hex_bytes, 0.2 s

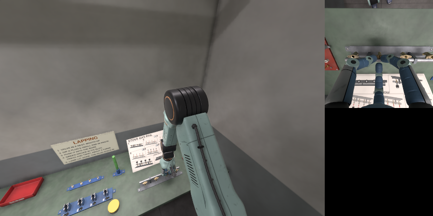R 31 716 415, 0 100 0, -99 0 15, 11, tips 0 -14 146, 12 6 146, -11 7 146. Base. Camera 800, 0 49 87, 100 0 0

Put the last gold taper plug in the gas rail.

73F71C7DD7FF7FE773EA3800800800800800800800800800800800800
